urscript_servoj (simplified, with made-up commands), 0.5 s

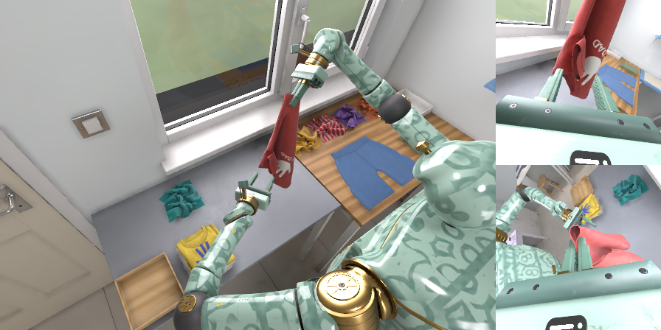R joints 94 14 -49 50 -114 125 111, 555 -42 511, -22 74 -64, 89 -12 -45, 3. L joints 59 56 -83 112 44 5 22, 488 90 272, 51 -84 -17, -84 -53 11, 52. Torso joints 385. Base. Camera 89 470 1049, 49 -37 -79, -55 -83 5
right: servoj([1.6334, 0.2379, -0.8500, 0.8741, -1.9910, 2.1834, 1.9409])
right: rq_move(249)
left: servoj([1.0210, 0.9811, -1.4474, 1.9476, 0.7607, 0.0916, 0.3887])
left: rq_move(134)
set_torso([0.385])
set_base([0.000, 0.000, 0.0000])

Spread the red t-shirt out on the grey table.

right: servoj([1.6325, 0.2387, -0.8486, 0.8760, -1.9906, 2.1823, 1.9420])
right: rq_move(254)
left: servoj([1.2060, 0.8501, -1.6718, 1.7910, 0.7698, 0.2467, 0.5577])
left: rq_move(144)
